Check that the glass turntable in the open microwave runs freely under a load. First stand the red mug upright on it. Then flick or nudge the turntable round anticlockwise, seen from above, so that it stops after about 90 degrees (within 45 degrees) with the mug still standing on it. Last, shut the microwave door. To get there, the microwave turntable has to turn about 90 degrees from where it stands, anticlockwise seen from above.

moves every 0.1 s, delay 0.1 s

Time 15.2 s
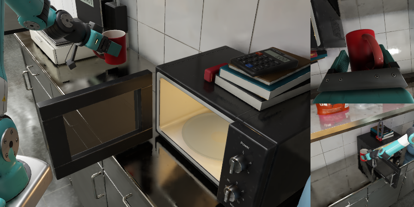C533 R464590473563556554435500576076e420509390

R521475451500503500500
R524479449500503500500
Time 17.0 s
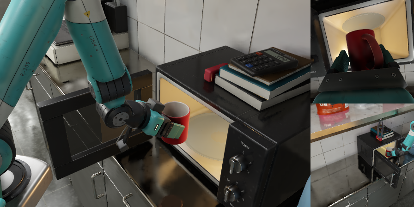C533 R510626409569556547444499583076e470523378

R504529495
R503517496
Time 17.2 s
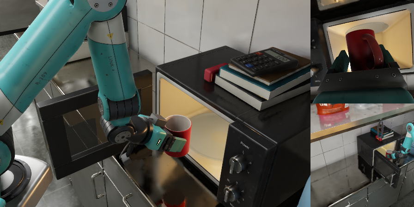C533 R512633408569555546444500583076e475528379

R501507498
hold
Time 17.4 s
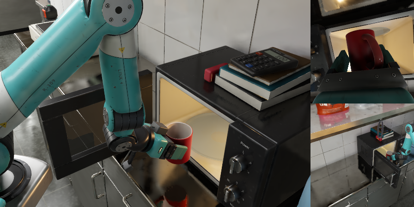C533 R512637407569555546444500583076e480532378

hold
hold
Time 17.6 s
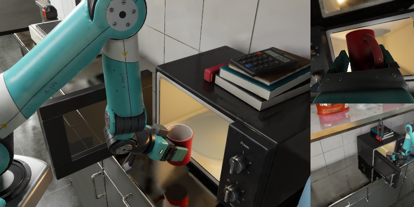C533 R512638407569555546444500583076e481533378

hold
R499499501
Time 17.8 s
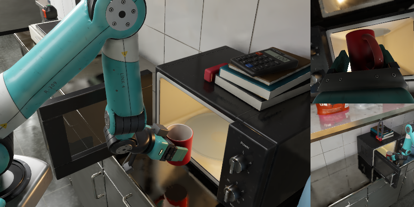C533 R512638407569555546444500583076e481533378

R499498501
hold
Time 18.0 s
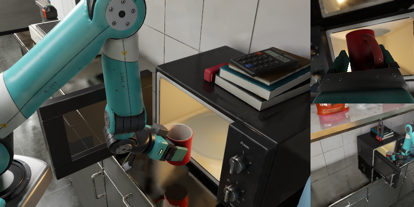C533 R512638407569555547444500583076e481533378

hold
hold
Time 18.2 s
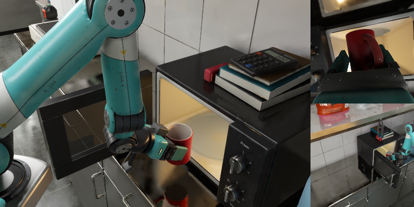C533 R512637407569555547444500583076e480533378

R505500502
R512501505
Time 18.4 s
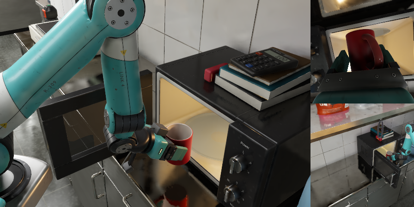C533 R512637407569555546444500583076e480533378

R523502511500500500500
R531502515
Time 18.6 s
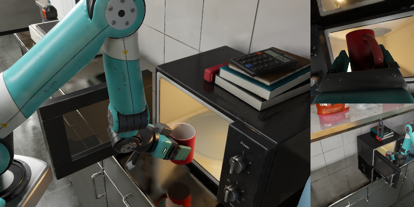C533 R517638409569555547444500583076e480533379

R538503518
R541503517
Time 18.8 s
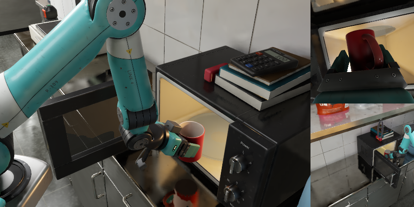C533 R525639413569556547444500583076e481535381

R542503519500500500500
R541502519
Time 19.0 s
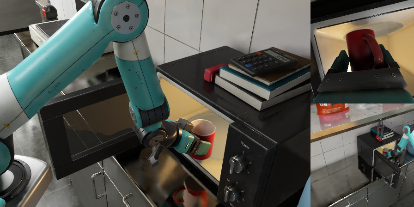C533 R532640416569556546444500583076e482536381

R537502520
R533501519
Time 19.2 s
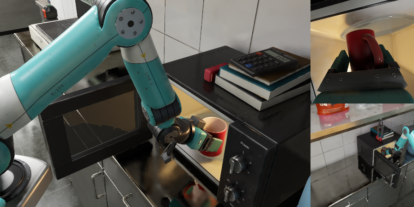C533 R541640420569556546444500583076e483539382

R527501518500500500500
R523501515
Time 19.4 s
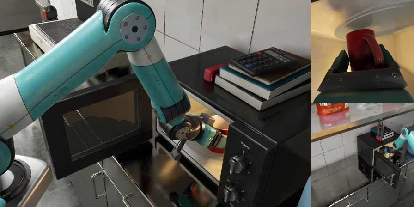C533 R547641424569556546444500583076e485541384

R517502511
R510503507
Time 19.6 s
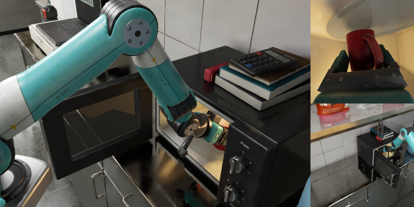C533 R552641427569556546444500583076e486544385

R505501504
R501500501
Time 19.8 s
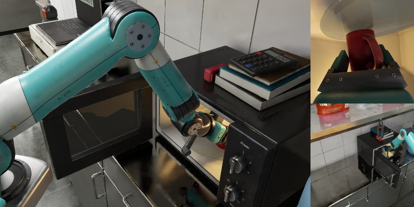C533 R554642428569556546444500583076e486546386

hold
hold
hold
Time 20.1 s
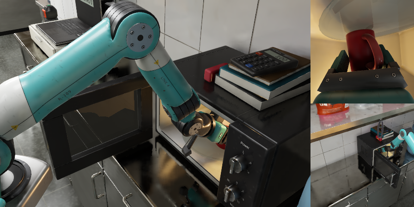C533 R554642429569556546444500583076e487546386

hold
R499501500
R499503499500501499500
R500504499
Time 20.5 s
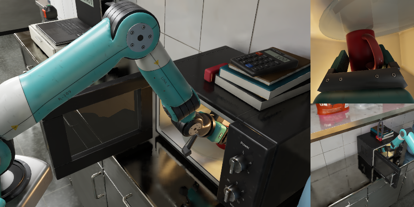C533 R554642429569556546444500583076e487546386

R500504500
R500499500
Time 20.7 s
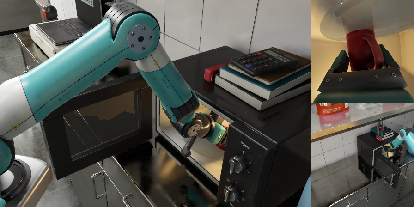C533 R554643428570555546445500584077e487547387

R499499500
hold
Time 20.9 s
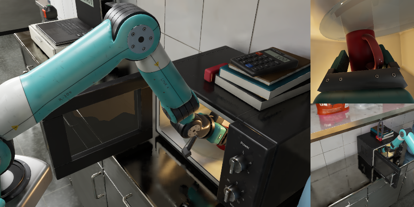C533 R554643428570555546445500584077e487547387

hold
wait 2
R500500500500499500517
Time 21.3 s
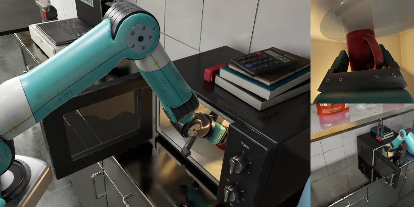C533 R554643428569556546445500584076e487547387

R499500500500499501500
R496500497
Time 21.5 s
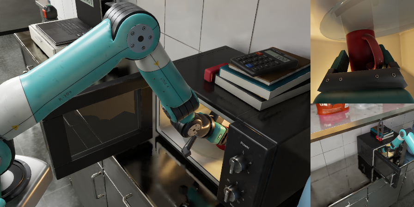C533 R554643429569556546445500583084e487547387

R491500493
R482500487
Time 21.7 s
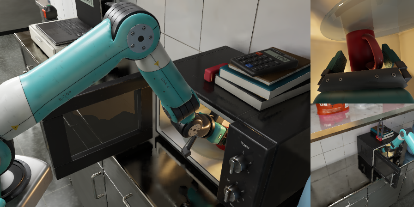C533 R553643428569556546444500583093e487546386

R473500482
R467500478
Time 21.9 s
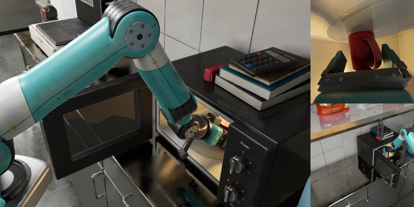C533 R550643426569556546444500583093e486545385

R467500478
R472501486
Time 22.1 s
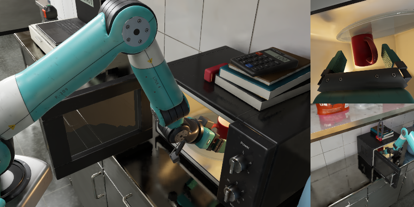C533 R542643420569556546444500583093e485541383

R475502496500499500460
R480504512500499500460
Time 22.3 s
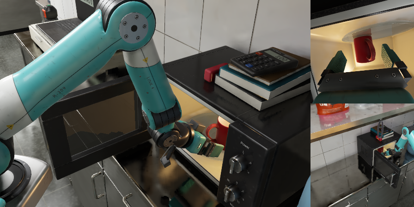C533 R537643418569556546444500583093e484540382

R481506525500498500460
R480508535500498500460
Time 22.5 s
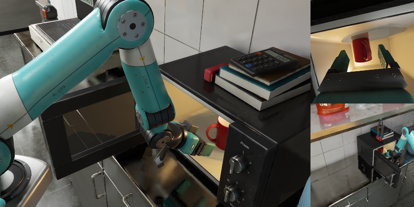C533 R533644419568556547444500583066e483540385

R479509539500498500460
R481509540500498500473
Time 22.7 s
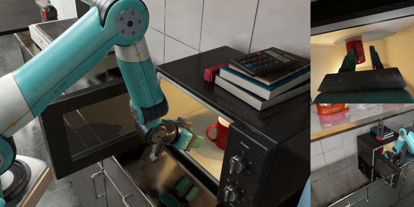C533 R527646429567556548442500581016e478542396

R488508535500498500500
R500507529
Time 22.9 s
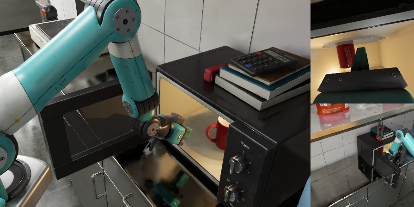C533 R525647435567556549441500581000e476543399

R512505523
R519505518
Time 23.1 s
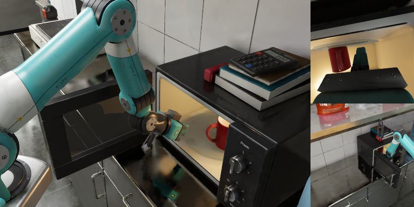C533 R525649442566556550440500580000e474547405

R520504516
R517503512
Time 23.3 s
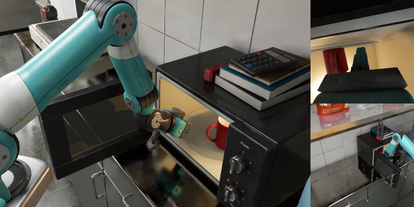C533 R528650445566556550440500580000e475548405

R512501508
R506501504
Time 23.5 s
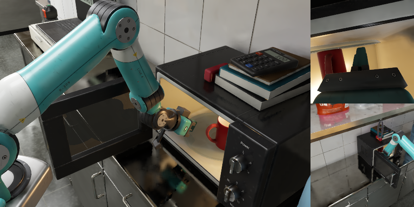C533 R532651449566556550440500580000e476551405

hold
R500500500
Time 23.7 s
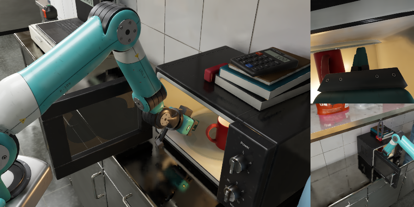C533 R533651449566556550440500580000e477551405

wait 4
R500500499
hold
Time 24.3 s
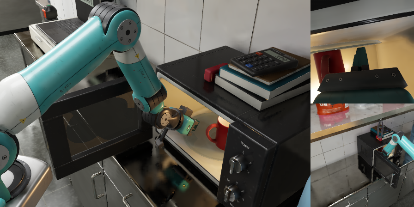C533 R533651449566556550440500580000e477551405

hold
hold
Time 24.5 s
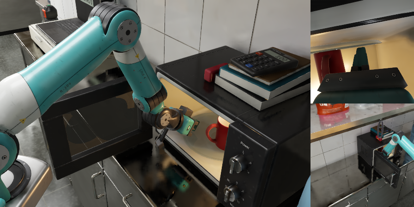C533 R533651449566556550440500580000e477551405

hold
R500501501
R500502501499500499500
R500502501
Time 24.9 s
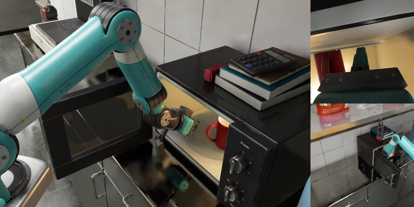C533 R534651449566556550440500580000e477551405

R500502499500500500500
R499502496
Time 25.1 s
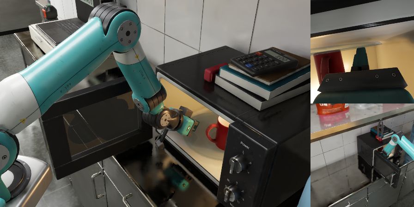C533 R534652449567556549440501580000e477552406

R499502491500502500500
R499501485500503500500
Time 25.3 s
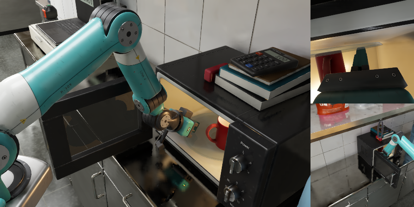C533 R533652448567556549441500581000e477552405

R501502479500504500500
R504502473500504500500
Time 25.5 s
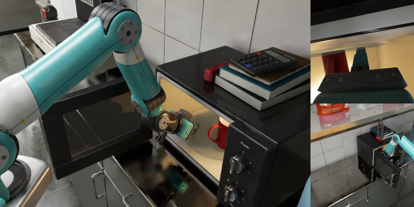C533 R533652445568556548442500582000e477551405

R508502470500505500500
R513501468499506500500
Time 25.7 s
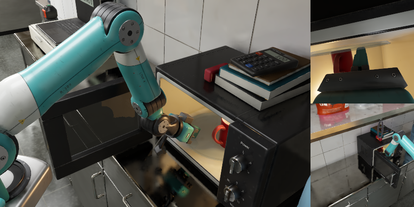C533 R534652439569556546445500583000e478551403

R517501471499506500500
R522501472500506500500
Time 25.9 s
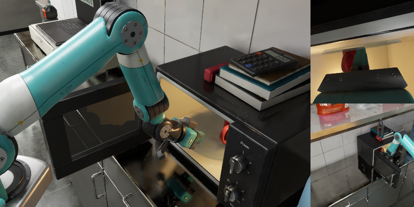C533 R537652433571556542449500586000e480550400

R526501476500506500500
R527501481500506500500
